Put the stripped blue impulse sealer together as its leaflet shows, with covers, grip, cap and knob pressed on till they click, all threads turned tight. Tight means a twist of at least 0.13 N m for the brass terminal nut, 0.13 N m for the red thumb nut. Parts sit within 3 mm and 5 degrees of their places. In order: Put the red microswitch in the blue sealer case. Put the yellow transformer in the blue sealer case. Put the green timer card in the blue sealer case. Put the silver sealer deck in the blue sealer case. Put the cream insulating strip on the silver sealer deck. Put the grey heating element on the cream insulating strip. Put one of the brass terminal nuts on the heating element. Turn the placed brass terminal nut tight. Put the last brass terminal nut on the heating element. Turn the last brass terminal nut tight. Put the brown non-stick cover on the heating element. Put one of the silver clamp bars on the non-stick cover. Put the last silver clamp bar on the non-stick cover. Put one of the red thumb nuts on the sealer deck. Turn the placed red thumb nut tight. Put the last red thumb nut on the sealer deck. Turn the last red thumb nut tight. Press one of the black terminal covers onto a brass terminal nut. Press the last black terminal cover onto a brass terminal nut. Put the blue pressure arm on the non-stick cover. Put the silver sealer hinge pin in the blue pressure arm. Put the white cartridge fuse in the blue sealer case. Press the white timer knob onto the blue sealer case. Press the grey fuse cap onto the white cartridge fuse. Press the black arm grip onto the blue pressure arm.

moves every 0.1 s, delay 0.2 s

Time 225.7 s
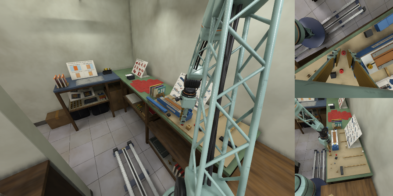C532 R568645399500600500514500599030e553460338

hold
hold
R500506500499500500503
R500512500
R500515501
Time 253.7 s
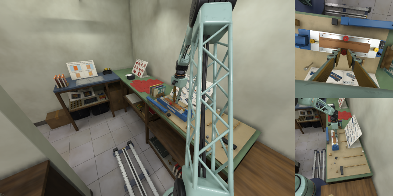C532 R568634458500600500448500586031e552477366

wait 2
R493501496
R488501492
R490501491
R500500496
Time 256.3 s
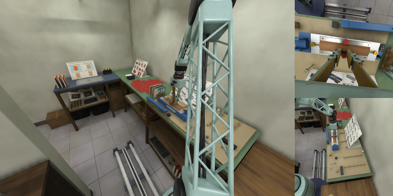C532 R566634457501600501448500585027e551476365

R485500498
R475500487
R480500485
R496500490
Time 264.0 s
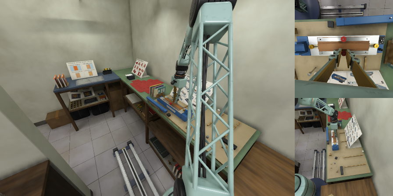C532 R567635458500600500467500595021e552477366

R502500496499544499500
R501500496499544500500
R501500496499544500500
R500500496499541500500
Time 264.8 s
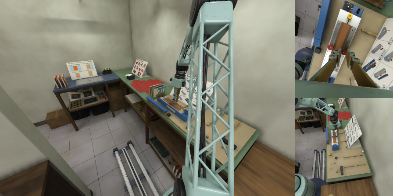C532 R568635458500600501574499567022e552477366

hold
hold
R498500498499514500500
R498500498499525500500
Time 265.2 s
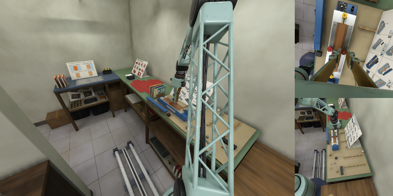C532 R568635458500600501580500560021e552477366

R499500498499520501500
hold
hold
R498500498500501500510
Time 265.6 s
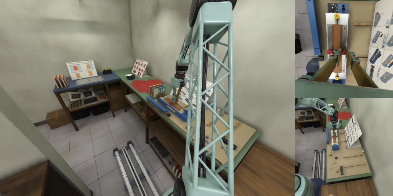C532 R568635458500600500590499543022e552477366

R499500498500501500504
hold
hold
hold
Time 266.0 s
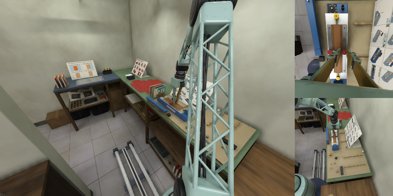C532 R568635457500600501592500540032e552477366

hold
R499492500
R498485498
R493482489
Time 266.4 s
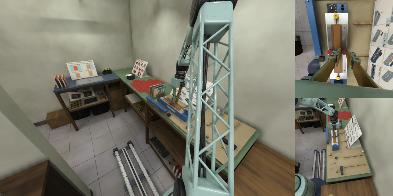C532 R568635457500600500592500540027e552477366

R486487479500499500516
R478493467499497500500
R473497458499496500500
R470503454499497500500
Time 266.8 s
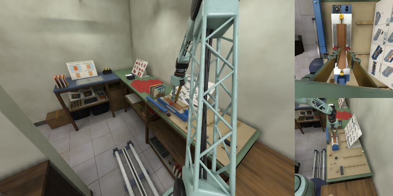C532 R565629453500600501592500540026e550473360

R471508454499497500500
R474515461499497501500
R480520470498498501500
R489525483498499501500
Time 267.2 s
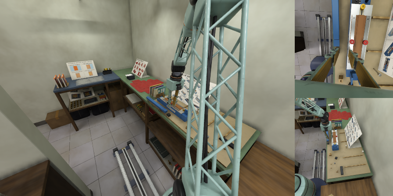C532 R552631433501600501589499545042e544465349

R496527493
R500524498
R500518500
R500510501
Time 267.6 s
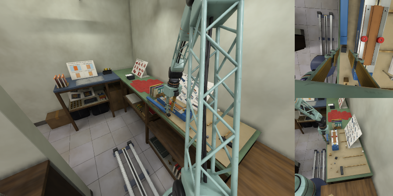C532 R548639427500600501589499546042e541465350

R500505500
R500503500
hold
hold
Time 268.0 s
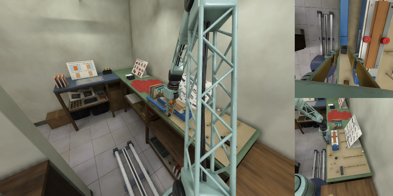C532 R548645427500600500589500546042e542468354

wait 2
R500505501500499500500
R500510501
R500514501
R500512500
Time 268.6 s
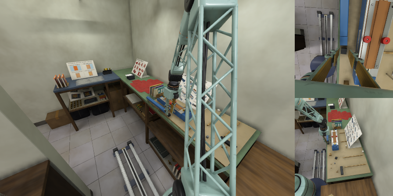C532 R548645427500600500588500547042e542468354

R500509500
R500507500
hold
hold
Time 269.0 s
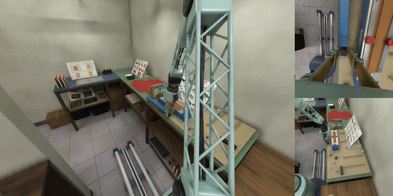C532 R548650427500600500588500547042e542470358

hold
R500500500500500500460
R500500500500500500460
R500500500500500500460
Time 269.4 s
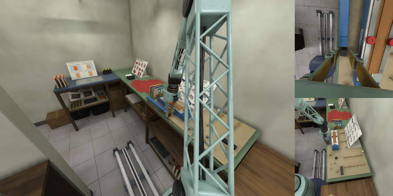C532 R548651427500600500588500547042e543471359

R500500500500500500468
hold
hold
hold
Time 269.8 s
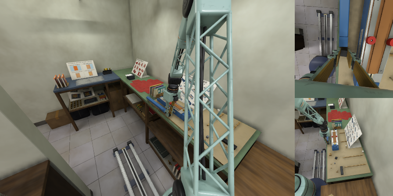C532 R548651427500600500588500547027e542471359

hold
R500490500
R500479501500499500500
R499467504500496500500
R499463509500493500500
R499465516499488500500
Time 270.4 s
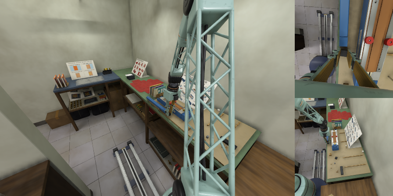C532 R548647428500600500588500548027e542469356

R499472521499483500500
R498479525499481500500
R497483524500480500500
R498487525500480500500
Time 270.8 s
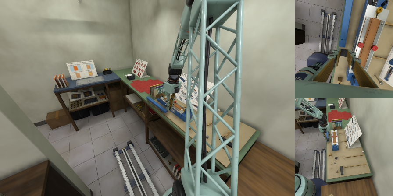C532 R548635432500600501581500558027e541465350

R498489525501480500500
R498490525501480500500
R498492525501480500500
R498494525501480500500
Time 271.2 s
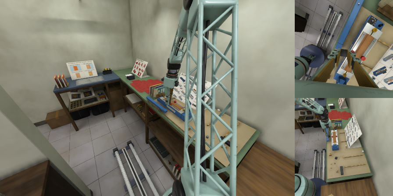C532 R547627443500600499559501581027e541467353

R498494525500481500500
R498495524501481500500
R498496524501480500500
R498497524501480501500
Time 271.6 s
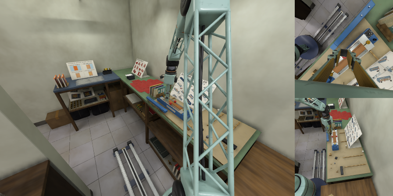C532 R546624453500600499533501594027e540470358

R499498525501480500500
R499500525501481500500
R498499524501481500500
R498501524501481500500
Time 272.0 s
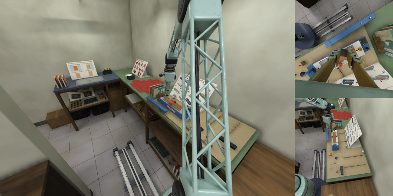C532 R545622462500600499508501600027e540475364

R498502524501480500500
R498505524501480500500
R498506524501481500500
R498509521501483500500
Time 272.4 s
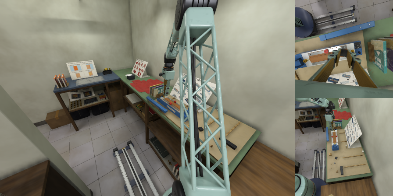C532 R544622473500600499476501597027e540480371

R498511517501486500500
R499511512502490500500
R500510508502494500500
R500507504
